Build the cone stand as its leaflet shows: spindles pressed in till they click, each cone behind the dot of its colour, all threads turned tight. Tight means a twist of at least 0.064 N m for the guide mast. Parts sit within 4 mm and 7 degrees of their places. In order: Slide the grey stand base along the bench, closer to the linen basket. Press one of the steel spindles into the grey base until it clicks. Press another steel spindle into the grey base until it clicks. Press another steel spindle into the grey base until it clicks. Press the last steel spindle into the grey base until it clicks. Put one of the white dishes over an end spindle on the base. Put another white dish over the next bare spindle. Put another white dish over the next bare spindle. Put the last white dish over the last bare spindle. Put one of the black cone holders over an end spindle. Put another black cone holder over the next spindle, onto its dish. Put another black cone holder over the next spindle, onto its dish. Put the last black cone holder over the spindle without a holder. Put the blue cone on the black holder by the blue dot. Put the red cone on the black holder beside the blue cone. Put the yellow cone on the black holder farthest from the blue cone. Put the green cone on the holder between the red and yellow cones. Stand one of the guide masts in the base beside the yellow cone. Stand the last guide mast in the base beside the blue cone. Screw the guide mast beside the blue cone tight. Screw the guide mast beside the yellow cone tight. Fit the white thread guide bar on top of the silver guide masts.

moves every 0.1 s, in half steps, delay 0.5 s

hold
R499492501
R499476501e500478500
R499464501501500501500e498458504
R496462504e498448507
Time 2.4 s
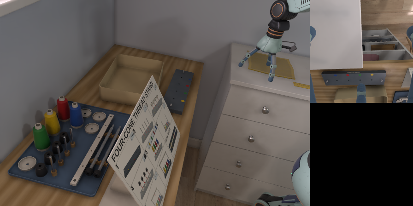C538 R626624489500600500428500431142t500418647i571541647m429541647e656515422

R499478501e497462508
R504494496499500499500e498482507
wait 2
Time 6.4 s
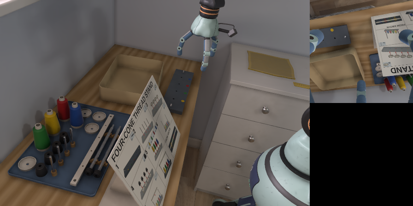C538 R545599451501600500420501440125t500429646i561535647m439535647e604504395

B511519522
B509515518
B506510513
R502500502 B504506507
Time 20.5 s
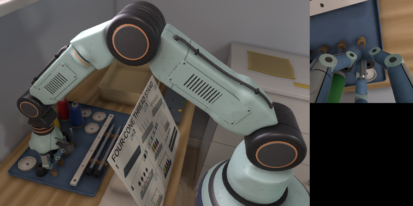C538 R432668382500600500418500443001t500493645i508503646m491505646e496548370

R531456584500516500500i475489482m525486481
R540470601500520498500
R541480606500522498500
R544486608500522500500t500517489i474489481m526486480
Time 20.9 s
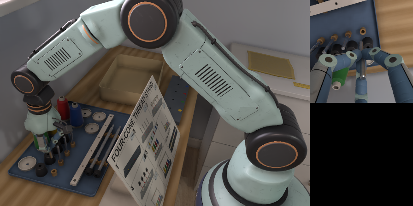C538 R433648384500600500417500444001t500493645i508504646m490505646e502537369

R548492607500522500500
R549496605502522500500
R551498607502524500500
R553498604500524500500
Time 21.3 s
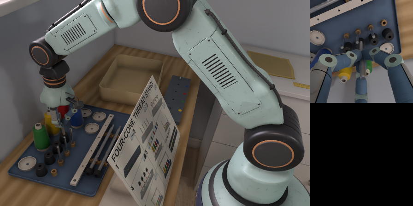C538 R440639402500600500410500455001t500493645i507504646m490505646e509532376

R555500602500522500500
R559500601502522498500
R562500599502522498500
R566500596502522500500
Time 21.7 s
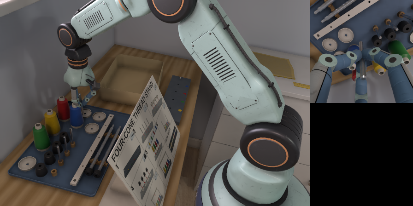C538 R451638426500600500404500471001t500493645i507504646m490505646e514531386

R569500593502522500500
R575500590500522500500
R578502586500520500500
R587502580502520500500
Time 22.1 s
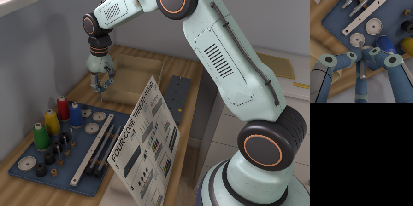C538 R463638449500600499401500489001t500493645i507504646m490505646e519533397

R594500571502522500500
R602500557502522500500i474490481m527486479
R605504542502522500500
R610510525500522498500
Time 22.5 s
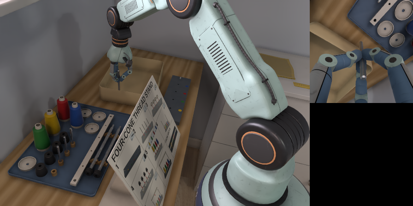C538 R479638469500600499400500505001t500493645i507504646m490505646e525535407

R613516508500522498500
R610526489500520500500
R601540474500516500500
R582556469500514498500
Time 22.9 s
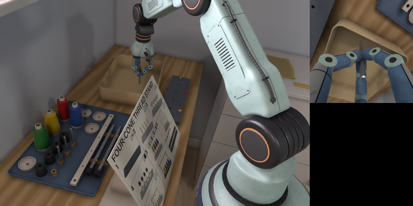C538 R500638483499600500402500521001t500494645i507504646m490505646e535536415

R560566471500510498500
R535562480500506498500
R515548491
R504524497
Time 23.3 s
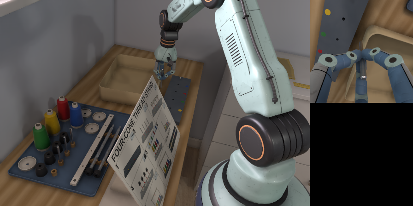C538 R524643484499600500407499536001t500494645i507504646m490505646e545531416

R502508500
hold
hold
R500512500505500503500t499516490i474490481
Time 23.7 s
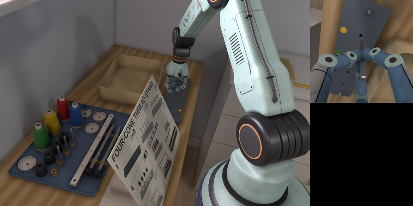C538 R535656478500600499409500542001t500494645i507504646m490505646e550531419

R500524498508500509500
R502530498507500507500
R502528500505500503500
R498526500
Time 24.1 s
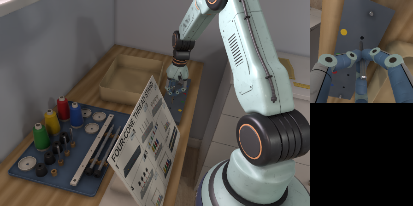C538 R536658478500600499409500542001t500494645i507504646m490505646e549533420

R498520500500500502500
R500510500
hold
R500500500
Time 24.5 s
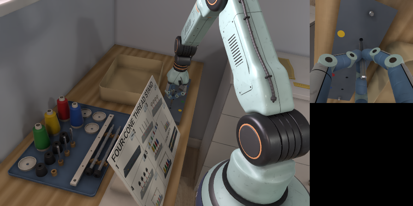C538 R536664478496600504409495542001t500494645i507504646m490505646e550534421

hold
R500502500t499516491m528487479
R500512500
R500520500t499515491
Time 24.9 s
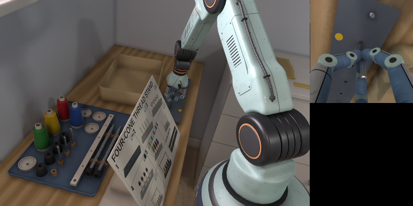C538 R536667478495600504409494542001t500494645i507504646m490505646e549536423

R500524498
R500522498
R500518498
R500512500
hold
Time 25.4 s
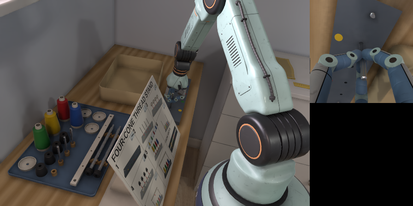C538 R536668478495600504410493542001t500494645i507504646m491506646e549537423

hold
R500504500
R500498500t499514491i474491482
R500498500t499515491m528486478
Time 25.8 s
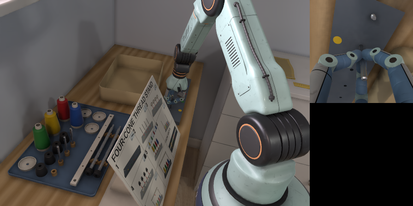C538 R536671478495600505410493542001t500494645i507504646m491506646e549538425

Rt499515491
Rt499515491
Rt499515491
R500498500t499515491
Rt499515491
R500496500t499515491
Rt499514491
R500496500t499515491
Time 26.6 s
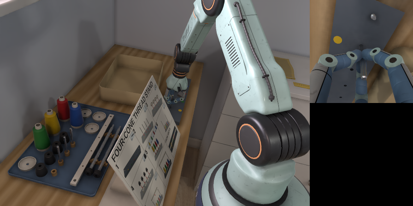C538 R536670478495600504410494542001t500494645i507504646m491505646e549538424

Rt499515491
Rt499514491
R500500500t499514491
Rt498514491
Rt498514491
Rt498514492m529487478
Rt499512493i478491485m525489482
Rt499505498i490497495m511495494
Rt500499500i501500500m499500500
Rt500497500i502501500m498501500
Rt500495500i504502500m496502500
Rt500491500i507504500m494504500
Ri507504500m494504500
Ri505503500m498501500
R500498500t500498501i502501500
R500482500
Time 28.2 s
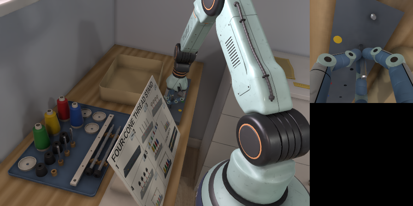C538 R536670478495600504410494542006t500491646i509505646m488507646e549538424

R500460500
R498434500
R491412506
R470410515500496500500
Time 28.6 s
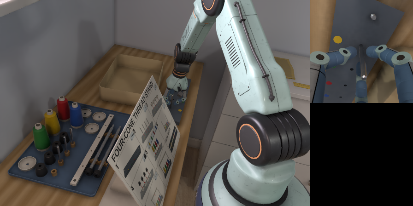C538 R536670478495600504410494542020t500483646i516509646m483510646e549538424

R444418530500490498500
R421436534498486498500
R406452531498484498500
R396466521500484498500
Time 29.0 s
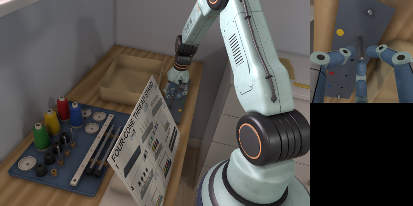C538 R535659478495600505410493542019t500482647i516509646m484509646e550533420

R392476507502482500500
R390486487500480500500
R392490473500480500500
R397494455500482500500
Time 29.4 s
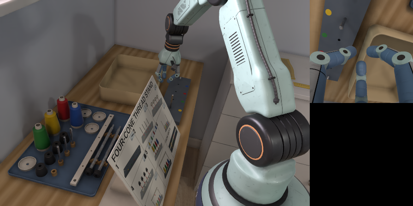C538 R522643484496600504406495535019t500482647i516509646m484509646e547529415

R402494442500482498500
R412496430500480498500
R417496423500480500500
R423496418500482500500
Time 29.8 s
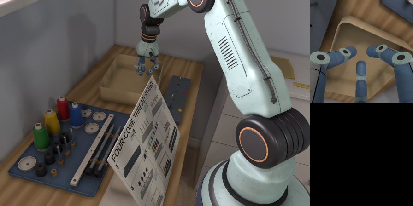C538 R498638484497600503402496521019t500482647i516509646m484509646e538534415

R428498413498482498500
R433500408498480498500
R437500406498480500500
R440502403498480500500
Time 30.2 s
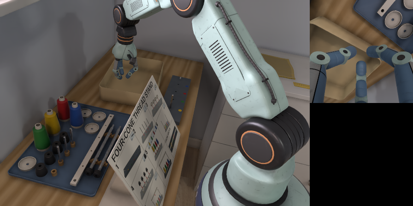C538 R478637471498600503400498507019t500482647i516509646m484509646e528535409

R444506402498480498500
R448508402498480498500
R450510401498480498500
R452514399498480500500
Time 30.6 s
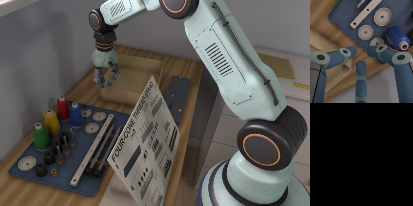C538 R462636451499600502400499493019t500482647i516509646m484509646e521533400

R453518397498480500500
R458524400500480500500
R460532401500480498500
R464540411498482498500
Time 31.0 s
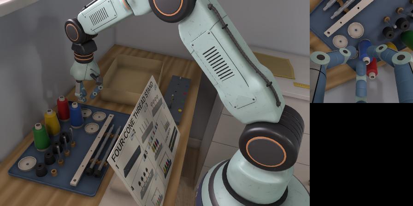C538 R450638430499600501403500478019t500482647i516509646m484509646e515532390

R471548426498486500500
R481548451498492502500
R492544475498496500500
R496526491
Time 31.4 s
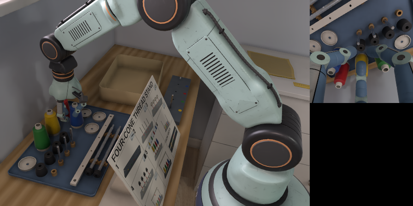C538 R441642407500600501407501463019t500482647i516509646m484509646e510533381

hold
R500500500
hold
R500502500
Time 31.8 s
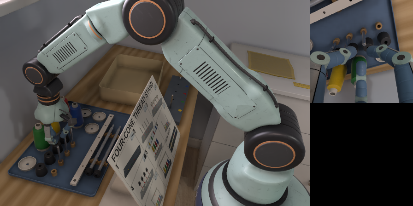C538 R435652393500600500411501455019t500482647i516509646m484509646e503538374

R500520500
R500542500
R500556500
R498560500
R500554500
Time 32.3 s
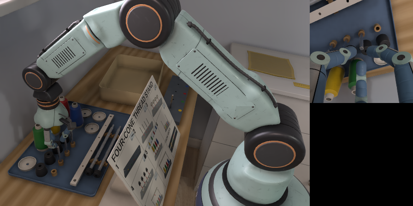C538 R435654393501600500411500454019t500482647i516509646m484509646e502540374

R500538500
R500520500
R500508500
hold
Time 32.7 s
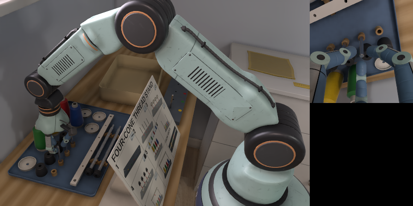C538 R435662393501600500411501454019t500482647i516509646m484509646e499544375

Rt500504500i497499500m502499500
Rt500505500i496498500m504498500
Rt500505500
Rt500505500i496498500m504498500
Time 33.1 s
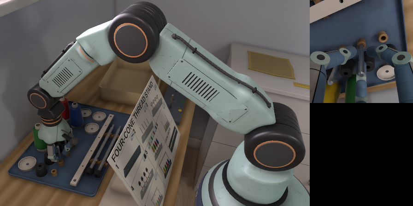C538 R435671393501600500411501454019t500482647i516509646m484509646e496550376

Rt500505500i496498500m504498500
Rt500505500i496498500m504498500
Rt500505500i496497500m504498500
Rt500502499i497498499m502499499
Rt500510494i487492492m512493492
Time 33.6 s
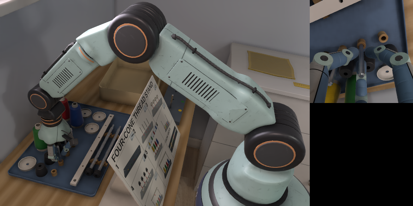C538 R435671393501600500411500454012t500487647i513508646m487507646e496550376

Rt500517488i478487483m521488484
Rt500521486i475485479m525486480
Rt500519487m524487481
Rt500518488m524487482
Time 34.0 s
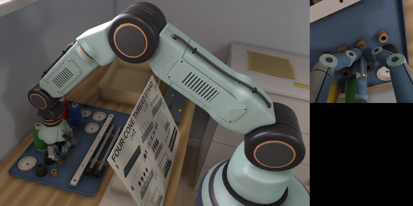C538 R435671393501600500411500454005t500491647i510506647m490506647e496550376

Ri476486481
Rt500518489
R500498500
R500482500
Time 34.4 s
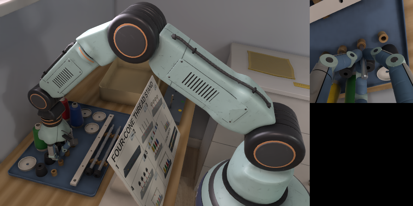C538 R435671393501600500411500454001t500494645i509505646m491504645e496550376

R500462500
R500434500i475486481m524489483
R502410500
R503404506
R507416517500502500500
R516436544500508500500
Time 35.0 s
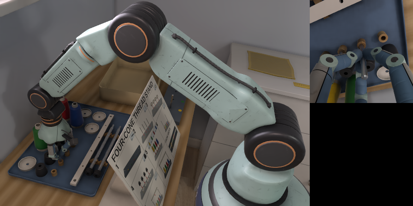C538 R435670393501600500411500454001t500494645i508505646m491504645e496549376

R527450574500516500500
R539466593500520498500
R544480600500522498500
R547490603500522500500
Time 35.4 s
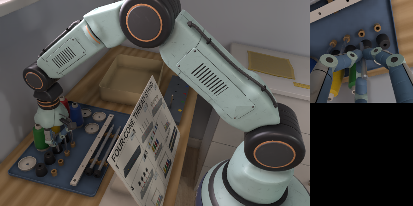C538 R435652393500600500411500454001t500494645i508505646m492504645e503539374

R546496601502522500500
R550500601502522500500
R554504600500522500500
R556506600500522500500
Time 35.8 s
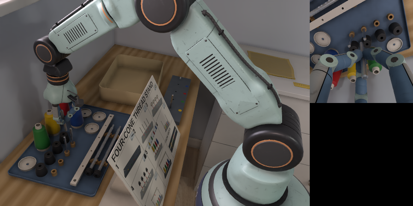C538 R441641407500600500407500464001t500494645i508505646m492504645e509533380

R558506595502520500500
R562504595502520500500
R563506594502522500500i475485480m525490483
R567508592500522500500
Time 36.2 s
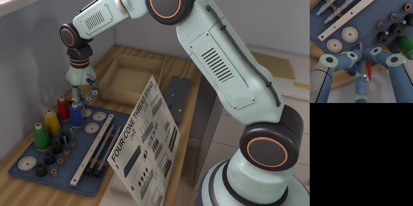C538 R451639430500600500402500480001t500494645i508505646m492504645e514533390

R570508587500522498500
R574506584502520500500
R579506581502520500500
R585506576502522500500
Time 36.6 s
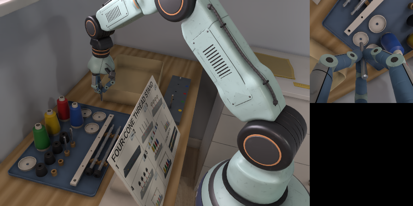C538 R464641451500600500400500496001t500494645i508505646m492504645e519535400

R590508569500522498500
R592508563500520500500
R598508558502520500500
R602510547502522500500
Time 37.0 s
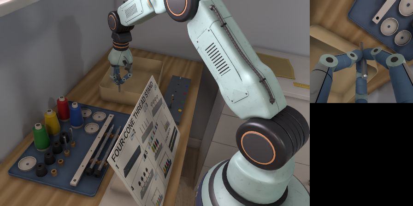C538 R479642471500600499401500512001t500494645i509505646m492505645e526538410

R604510538500522500500
R608512527500520498500
R609520517502520498500
R599532507502518500500
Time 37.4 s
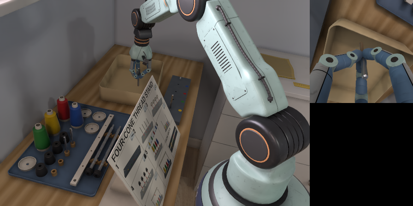C538 R498644487500600499404500528001t500494645i509505646m492505645e534541419

R581544500500516500500
R555548498500510498500t500517489i474486479
R526544499500504498500
R508526499
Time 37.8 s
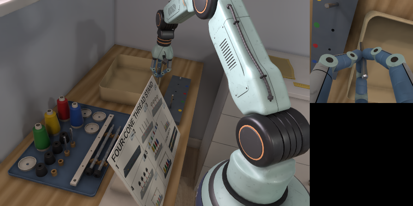C538 R521646495500600499410500543001t500494645i509505646m492505645e545540424

R502510498
hold
hold
R500512502501500504500
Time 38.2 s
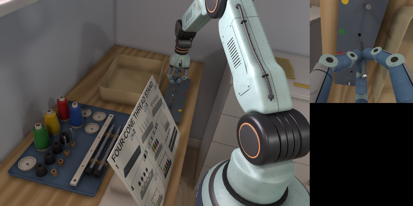C538 R539655496500600500415500553001t500494645i509505646m492505645e553541428

R500526502501500508500
R500532502501502508500
R500532500
R500526500500500502500
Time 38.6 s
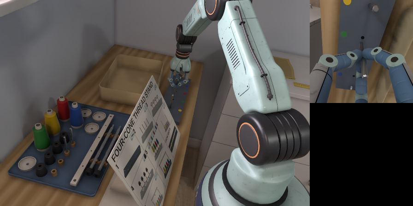C538 R540659496500600499416501554001t500494645i509505646m492505645e553543429

R498518500
R500510500
hold
hold
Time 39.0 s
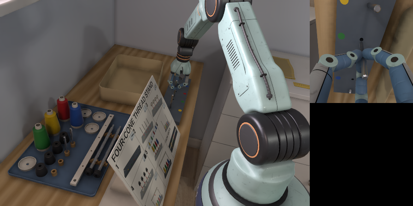C538 R540663496496600500416497554001t500494645i509505646m492505645e554545430

hold
R500512500
R500522500
R500524500
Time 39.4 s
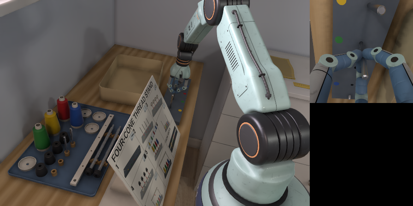C538 R540667496495600500416496554001t500494645i509505646m492505645e553547432

R500522500
R500520498
Rt500516490i473486479m525490482
hold
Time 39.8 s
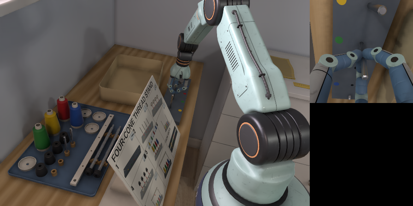C538 R540668496495600500416496554001t500494645i509505646m492505645e553548432

hold
R500504498
R500498498
R500496500
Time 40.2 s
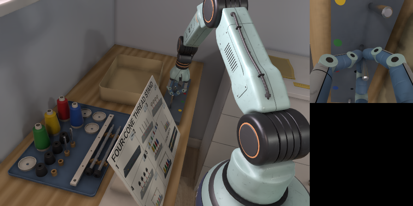C538 R540671496495600500416496554001t500494645i509505645m492505645e553550433

hold
hold
hold
hold
hold
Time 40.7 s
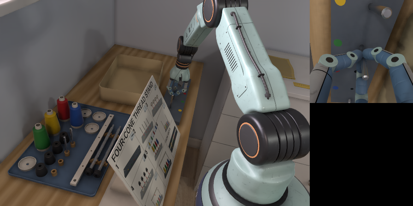C538 R540671496495600500416496554001t500494645i509505646m492505645e553549433

R500482500
R500464500
R500446500t500516491i472486478m525491483
R500442498
R500462500
R500486500
hold
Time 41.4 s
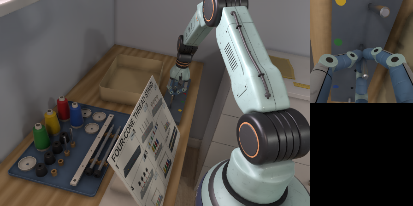C538 R540669496495600500416496554001t500494645i509505646m492505645e553549433

hold
R500514500
R500528500498500498500
R500532502
